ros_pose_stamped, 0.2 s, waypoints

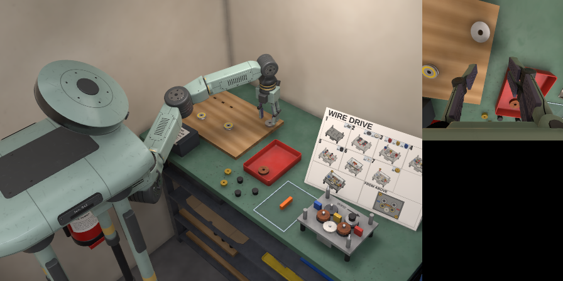R 862 65 113, -1 -1 -100, 27 -96 0, 55. Camera -169 -1031 1335, 42 62 -66, 77 -63 -10
pose: {position: {x: 0.8619, y: 0.0654, z: 0.1129}, orientation: {x: 0.991, y: 0.136, z: -0.007, w: 0.002}}
gripper: {position: 0.0546}

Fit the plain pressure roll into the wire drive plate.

pose: {position: {x: 0.8977, y: 0.0953, z: 0.0889}, orientation: {x: 0.990, y: 0.140, z: -0.002, w: 0.000}}
